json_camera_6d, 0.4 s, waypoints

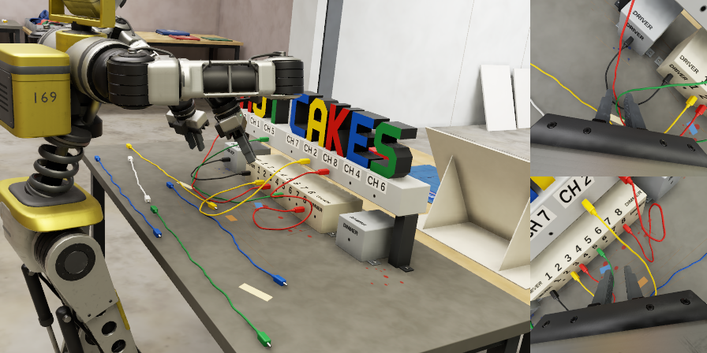R -37 -51 1460, 43 86 26, -3 31 -95, 21. L -201 -92 1681, 19 71 68, 85 22 -47, 21. Base. Camera 557, 8 -95 -31
{"right": {"position": [-0.037, -0.051, 1.460], "rotation": [0.902, -0.402, -0.158, -0.029, 0.307, -0.951], "gripper": 0.021}, "left": {"position": [-0.201, -0.092, 1.681], "rotation": [0.487, -0.666, 0.565, 0.853, 0.224, -0.471], "gripper": 0.021}, "base": [0.000, 0.000, 0.000]}

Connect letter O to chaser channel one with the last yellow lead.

{"right": {"position": [-0.069, -0.036, 1.477], "rotation": [0.866, -0.332, -0.374, -0.290, 0.275, -0.917], "gripper": 0.021}, "left": {"position": [-0.265, -0.119, 1.745], "rotation": [0.256, -0.718, 0.648, 0.965, 0.155, -0.210], "gripper": 0.021}, "base": [0.000, 0.000, 0.000]}
